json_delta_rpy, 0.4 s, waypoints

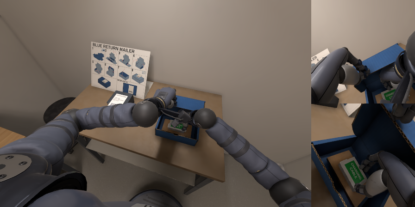R 493 -2 57, 0 0 -100, 86 50 0, 39, tips 15 20 124, 24 74 125, 6 74 125, -10 40 66, -22 39 60. L 482 55 208, 40 -21 -89, -91 0 -41, 0, tips 14 -44 124, 23 -48 125, 6 -52 124, -10 -41 63, -22 -40 57. Base. Head 17 49. Camera 122 23 614, 63 20 -75, 30 -96 0

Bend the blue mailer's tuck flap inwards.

{"right": {"position": {"x": 0.3, "y": -1.0, "z": -8.1}, "rotation": {"roll": -0.3, "pitch": 0.1, "yaw": 0.0}, "grip": 0.36, "thumb": {"thumb_x": 0.8, "thumb_y": 4.0, "thumb_z": -0.8}, "index": {"index_x": -0.3, "index_y": -1.3, "index_z": 0.0}, "middle": {"middle_x": 0.0, "middle_y": -0.2, "middle_z": 0.0}, "ring": {"ring_x": -0.1, "ring_y": 0.5, "ring_z": -0.2}, "little": {"little_x": 0.4, "little_y": 0.0, "little_z": -0.1}}, "left": {"position": {"x": 14.7, "y": -0.3, "z": 49.3}, "rotation": {"roll": 0.2, "pitch": 12.8, "yaw": 0.1}, "thumb": {"thumb_x": 2.3, "thumb_y": -12.6, "thumb_z": -4.0}, "index": {"index_x": -1.3, "index_y": 4.4, "index_z": -2.0}, "middle": {"middle_x": -1.0, "middle_y": 4.5, "middle_z": -2.0}, "ring": {"ring_x": 0.0, "ring_y": 0.0, "ring_z": -1.0}, "little": {"little_x": 1.0, "little_y": 0.0, "little_z": -1.0}}}
